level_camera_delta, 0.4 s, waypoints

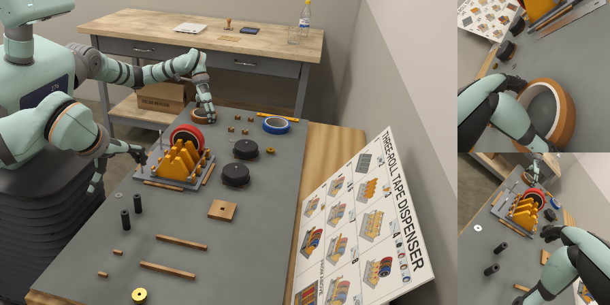R -206 446 579, -1 100 0, 54 1 84, 81, tips 13 -27 94, 18 105 94, 3 106 95. L -63 596 1178, 0 100 0, -50 0 86, 81, tips 13 15 101, 18 -95 100, 3 -93 104. Base. Camera 621, 3 54 84, 100 -5 0

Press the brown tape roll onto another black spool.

R500500500t500500500 L508472474500498500499t500488503i500507503m500509502 B500500500
